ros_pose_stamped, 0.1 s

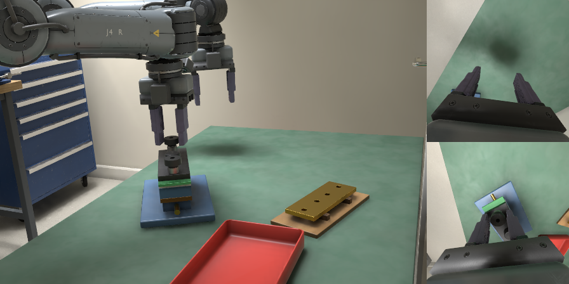R 261 3 975, 0 0 -100, 94 -34 0, 38. L 374 220 1002, 0 0 -100, 100 0 0, 72. Base. Camera 258 -910 1237, 9 95 -29, 99 -11 -6
right_pose: {position: {x: 0.2613, y: 0.0027, z: 0.9747}, orientation: {x: 0.817, y: 0.576, z: 0.000, w: 0.001}}
right_gripper: {position: 0.0378}
left_pose: {position: {x: 0.3744, y: 0.2199, z: 1.0020}, orientation: {x: -0.708, y: -0.706, z: -0.002, w: 0.000}}
left_gripper: {position: 0.0720}
base: {forward: 0.0000, left: 0.0000, turn_left: 0.000}

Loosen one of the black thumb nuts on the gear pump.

right_pose: {position: {x: 0.2612, y: 0.0027, z: 0.9746}, orientation: {x: 0.871, y: 0.492, z: -0.001, w: 0.001}}
base: {forward: -0.0001, left: -0.0002, turn_left: 0.000}
